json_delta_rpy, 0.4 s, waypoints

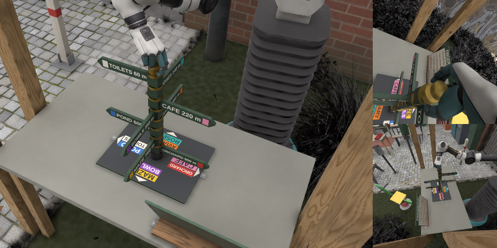R 598 -414 463, 0 0 -100, 53 85 0, 47, tips 15 16 124, 23 77 125, 7 78 126, -10 40 66, -21 39 59. Base. Camera 1460 -90 1187, -66 -16 -73, -28 96 4

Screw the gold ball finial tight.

{"arm": {"position": {"x": -0.7, "y": -0.3, "z": -0.7}, "rotation": {"roll": 0.1, "pitch": 0.1, "yaw": -2.4}, "grip": 0.38, "thumb": {"thumb_x": 0.0, "thumb_y": 5.0, "thumb_z": 0.0}, "index": {"index_x": 0.0, "index_y": -5.0, "index_z": 0.0}, "middle": {"middle_x": 0.0, "middle_y": -6.0, "middle_z": 0.0}, "ring": {"ring_x": -0.1, "ring_y": 0.2, "ring_z": -0.5}, "little": {"little_x": 0.3, "little_y": 0.1, "little_z": -0.2}}, "base": {"forward": -0.1, "left": 0.0, "turn_left": 0.0}}
